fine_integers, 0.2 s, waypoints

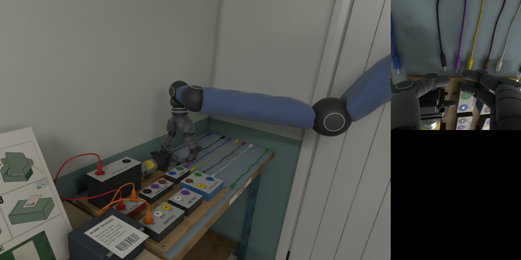R 907 -338 858, -11 16 -98, -93 34 16, 21, tips 0 -23 159, 15 21 160, -15 20 160. Base. Camera 742 553 1304, 13 -94 -33, -98 -16 8
90741,-33803,85783,17775,-25692,-3088,2068,0,-2256,15873,1517,2106,15999,-1517,2019,16007,0,0,0

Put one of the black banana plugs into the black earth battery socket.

90446,-34154,83187,17844,-25717,-3102,2178,0,-2237,15907,1517,2144,16045,-1517,2090,16050,0,7,3
